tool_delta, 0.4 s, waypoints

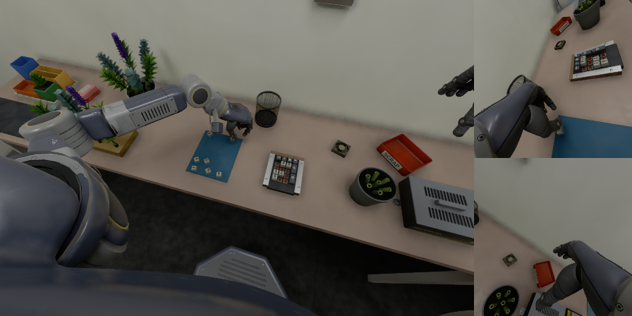R 443 303 300, 0 100 0, 30 0 95, 96, tips 15 -12 123, 21 106 124, 4 106 125, -13 107 122, -28 104 102. L 10 549 424, 2 100 1, -95 2 -30, 9, tips 15 -30 124, 16 -63 125, 7 -43 73, -10 -40 65, -21 -39 59. Base. Head 17 59. Camera 1467, 0 86 52, 100 0 0

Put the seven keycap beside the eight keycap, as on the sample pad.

R500501501500500500500 L473519524498500524501t500500501i500499500m500500502r500500502l500500501 B500500500 E500500
